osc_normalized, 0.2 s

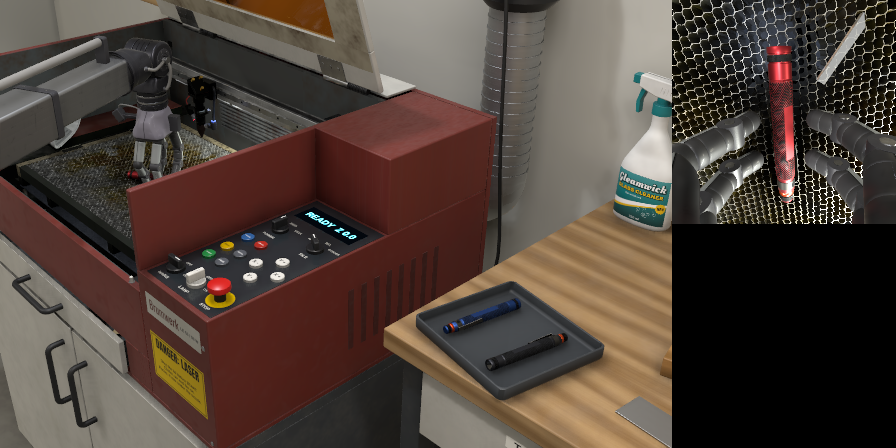R 830 -292 -4, 0 0 -100, 97 -24 0, 36, tips 19 -26 147, 18 26 147, -18 25 147, -18 -26 146. Camera -714 -724 746, 87 4 -48, 5 -100 0

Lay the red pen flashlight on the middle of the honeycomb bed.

[-0.006, 0.006, 0.002, -0.013, -0.057, 0.000, 0.44, 0.000, 0.000, 0.000, 0.000, 0.000, 0.000, 0.000, 0.000, 0.000, 0.000, 0.000, 0.000]
